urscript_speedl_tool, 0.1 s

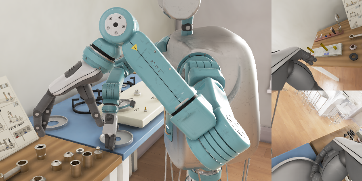R -100 630 1140, 1 100 7, -14 7 -99, 0, tips 18 37 105, 19 52 108, 7 44 71. L -137 286 619, 0 100 0, 97 0 24, 96, tips 15 12 123, 21 -106 124, 4 -106 125. Base. Camera 628, -1 33 95, 100 2 0

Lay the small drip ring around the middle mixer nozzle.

speedl(in_tool([0.002, -0.002, -0.021, 0.00, 0.00, 0.00]), a=5) # right
rq_move(255) # right
set_thumb([0.000, 0.000, 0.000]) # right
set_index([0.000, 0.000, 0.000]) # right
set_middle([0.000, 0.000, 0.000]) # right
speedl(in_tool([0.000, 0.000, 0.000, 0.00, 0.00, 0.00]), a=5) # left
rq_move(0) # left
set_thumb([0.000, 0.000, 0.000]) # left
set_index([0.000, 0.000, 0.000]) # left
set_middle([0.000, 0.000, 0.000]) # left
set_base([0.000, 0.000, 0.00])
